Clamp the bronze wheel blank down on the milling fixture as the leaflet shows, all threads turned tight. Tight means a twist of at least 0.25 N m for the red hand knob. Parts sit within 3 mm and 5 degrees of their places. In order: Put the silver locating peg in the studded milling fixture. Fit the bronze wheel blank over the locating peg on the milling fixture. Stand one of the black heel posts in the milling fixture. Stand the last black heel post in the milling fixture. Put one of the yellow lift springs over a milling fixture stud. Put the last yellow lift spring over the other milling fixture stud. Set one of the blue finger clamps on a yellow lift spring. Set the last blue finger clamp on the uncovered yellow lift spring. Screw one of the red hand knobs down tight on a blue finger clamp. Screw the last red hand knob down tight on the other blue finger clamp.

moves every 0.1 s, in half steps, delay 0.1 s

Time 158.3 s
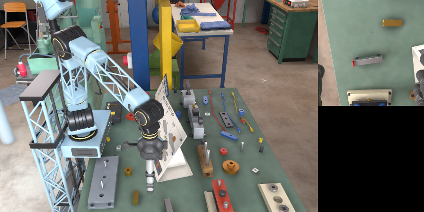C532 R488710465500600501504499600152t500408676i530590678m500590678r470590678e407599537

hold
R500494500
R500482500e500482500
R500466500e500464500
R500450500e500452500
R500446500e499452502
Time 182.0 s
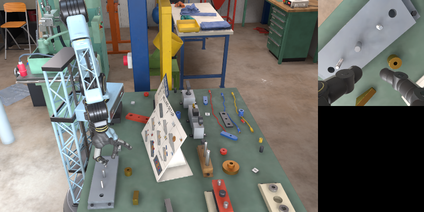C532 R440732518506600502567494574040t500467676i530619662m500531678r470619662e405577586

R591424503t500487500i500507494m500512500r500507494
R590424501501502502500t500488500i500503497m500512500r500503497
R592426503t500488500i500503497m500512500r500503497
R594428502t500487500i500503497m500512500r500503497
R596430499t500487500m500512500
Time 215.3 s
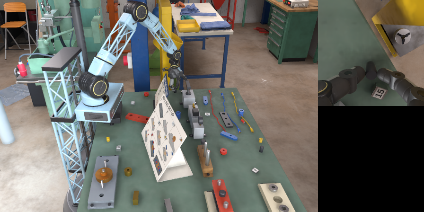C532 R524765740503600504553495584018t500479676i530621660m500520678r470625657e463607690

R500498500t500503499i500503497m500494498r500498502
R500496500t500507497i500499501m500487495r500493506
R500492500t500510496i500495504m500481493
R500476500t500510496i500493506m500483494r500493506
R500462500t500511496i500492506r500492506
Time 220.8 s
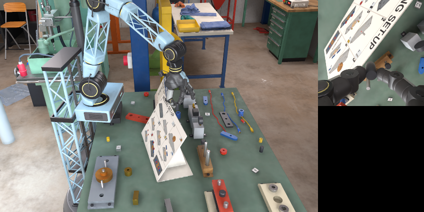C532 R515689558504600504568495573014t500481676i530605672m500518678r470595676e428574619

R429516404500506500500
R428520407
R425526410498504501500
R421532412498504501500
R419534417498506501500
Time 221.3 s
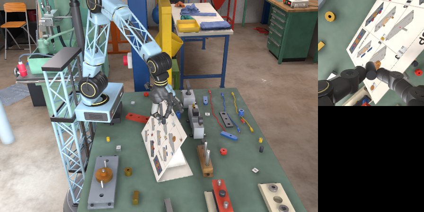C532 R497695534504600504571494570014t500481676i530605672m500518678r470595676e430575612

R418538421
R418544426499504503500
R415548429499504503500
R413552431498504501500
R413554436498504501500
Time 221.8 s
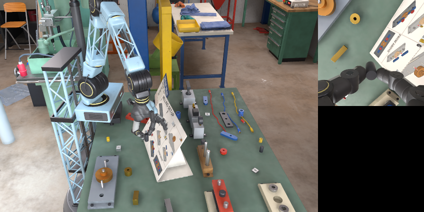C532 R476706515504600504573495568014t500481676i530606672m500518678r470595676e434578602

R414556440498504501500e523520451
R415560442498504501500e523522447
R414564446498504501500e519524442
R411568449
R413570453500502500500
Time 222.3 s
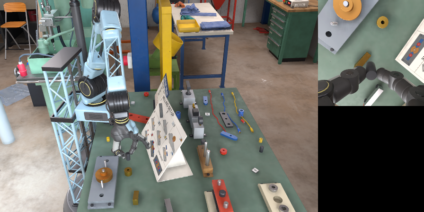C532 R455721500504600504576495565014t500481676i530606672m500518678r470595676e438583588

R416572456500502500500
R417576460498504501500
R421578463
R425578470498502501500
R435574473e497538433
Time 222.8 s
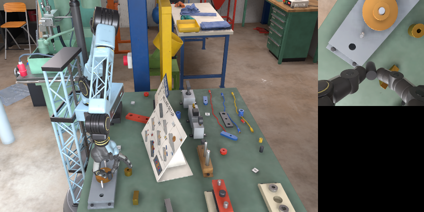C532 R434740490504600504577495564014t500481676i530606672m500518678r470595676e438592569

R453564483500502500500
R476550492
R493528498
R498510501498500501500
hold
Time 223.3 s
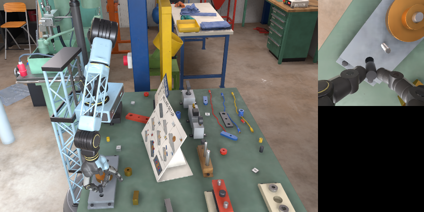C532 R426753486504600504578494563014t500481676i530606672m500518678r470595676e438597560

hold
hold
R498514501499500498500
R498528501
R498532501499500498500
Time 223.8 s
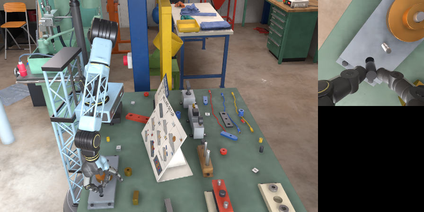C532 R426755487505600503578495563014t500481676i530606672m500518678r470595676e438598559

R500522500
R501518502
R501518502
R500518500
R499512498
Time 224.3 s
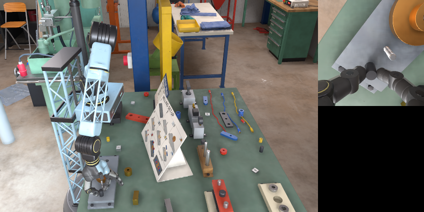C532 R426761487505600503578494563014t500481676i530606672m500518678r470595676e437601555

hold
hold
hold
R499498503t500505498i500501499m500491497
Rt500500499i500501500m500499500
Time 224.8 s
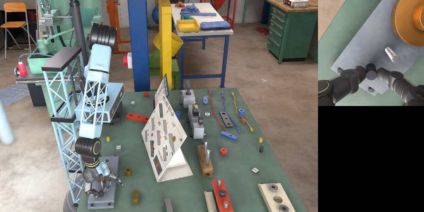C532 R426761486505600503578494563015t500480676i530605672m500518678r470595676e437601555

R500496500t500499500i500501500m500501500
R502490499
R502470499t500499500m500501500
R508450497e505478532
R536436487499502498500t500495500i500503498m500505500r500504498e516478539
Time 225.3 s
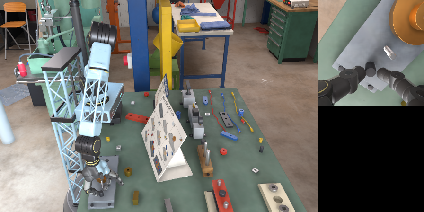C532 R426756486505600503578495563018t500478676i530605672m500520678r470595676e437598558

R568436477499502498500t500494500i500508494r500515492
R592438471497504499500t500494500i500514489m500505500r500520489
R603442473i500511492r500520488
R610446479497504499500i500511492r500515489
R612452485497504499500i500513490r500510492e543500531
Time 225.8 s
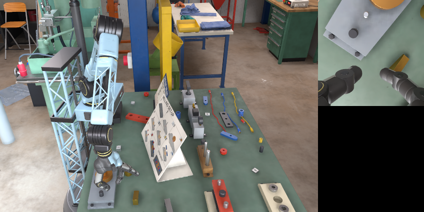C532 R448741480506600501579495561030t500472676i530614666m500526678r470619662e445596567

R614456491497504499500e543502531
R616460496497504499500i500505496e541504530
R618464502497504497500i500505496r500504497e538506529
R617466505497504497500
R617470513
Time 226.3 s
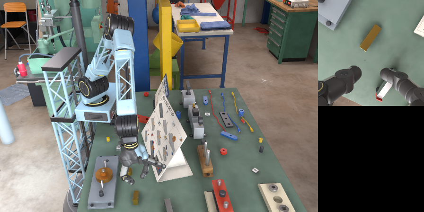C532 R477731479507600498581495558031t500472676i530623659m500526678r470623658e455597575

R619474516497504499500
R619480523497504497500
R618482525497504497500e543512531
R617486530e545516530
R619488534497504499500e547518530
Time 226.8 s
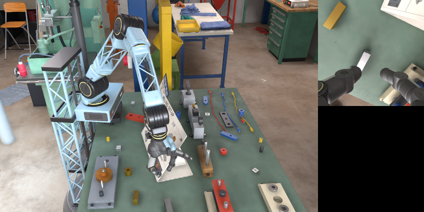C532 R506726485508600496583496555031t500472676i530623659m500526678r470624657e466600582

R618492538497504497500e543516529
R615494541e543518531
R614498544499502496500e543520529
R613500546497504497500
R610504551
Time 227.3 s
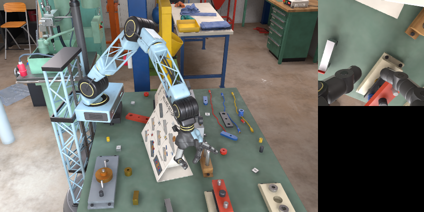C532 R535725495509599494585495553031t500472676i530623659m500526678r470625657e477605590

R611506553497502497500
R610508556497502497500
R608510559497504497500e545532535
R605512562e547536536
R604516562499502496500e546538534
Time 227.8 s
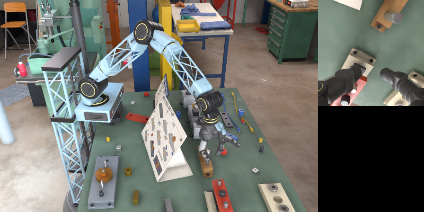C532 R565727511510599491586496550031t500472676i530623659m500526678r470625657e488612598

R604518562499502496500
R602518565497502497500
R601520568
R597522569497502497500
R595524570
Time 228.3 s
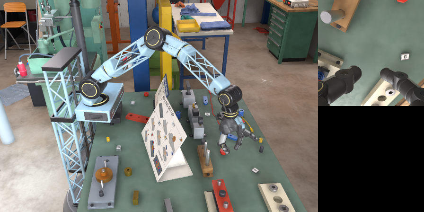C532 R590733527511599489587495548031t500472676i530623659m500526678r470625657e499623606

R597526573497502497500
R597528573e543558536
R595530574497500497500e543560536
R591530575497500497500e539562532
R591532575e535566526
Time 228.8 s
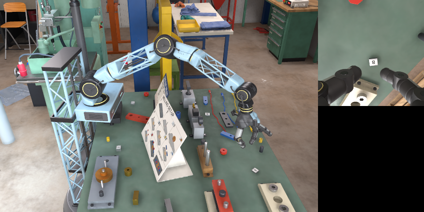C532 R611739544512598487588496548031t500472676i530623659m500526678r470625657e510638614

R589532576497500497500e538572522
R587534575e535578521
R582534572497500497500
R573534567499500496500
R554534550
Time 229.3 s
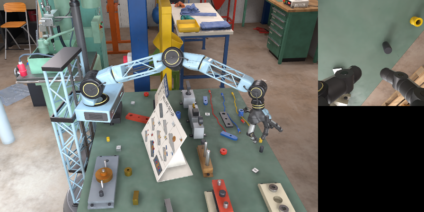C532 R632747562513598484588496548031t500472676i530623659m500526678r470625657e518658618

R534530528
R515518512499500498500
hold
hold
hold
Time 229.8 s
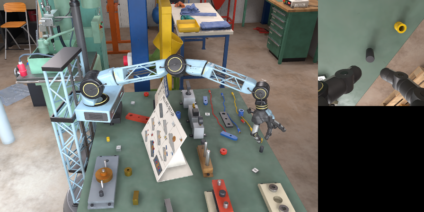C532 R637751566514598484588495547031t500472676i530623659m500526678r470625657e520664618

hold
R501530497
R501558496t500501500m500498500
R501568496t500505500m500495500
R501550497m500495500
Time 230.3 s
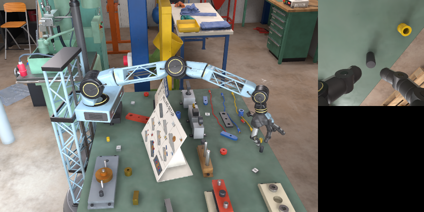C532 R637760565514598484588495547028t500473676i530623659m500524678r470625657e521668617

R500530500m500495500
R500522500t500505500m500495500
R500512500m500495500
Rt500504500m500494500
Rt500501500m500498499
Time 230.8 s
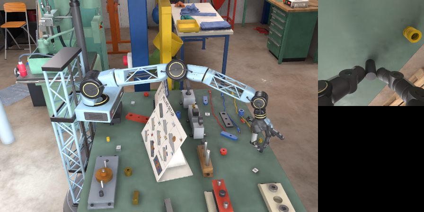C532 R637765565514598484588495547017t500478676i530623659m500519679r470625657e522671617

Rt500504498i500500499m500492496r500497502
R500498500t500509497i500496503m500486494r500493506
R500492500t500511496i500493506m500482493r500493506
R500476500t500511496i500493505r500492506
R500460500t500511496i500495504r500492506
